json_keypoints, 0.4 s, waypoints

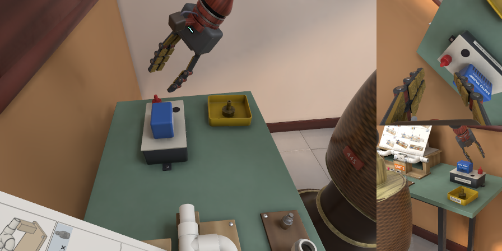R 642 -219 180, 56 -20 -80, -48 71 -51, 60. Camera 623 277 474, -4 -71 -70, -99 11 -5
{"arm": {"points": [575.0, -195.2, 276.8, 661.5, -247.4, 200.9, 622.9, -191.1, 159.9]}}

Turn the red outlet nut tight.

{"arm": {"points": [535.8, -181.3, 270.2, 638.0, -239.2, 223.5, 611.6, -187.3, 169.2]}}
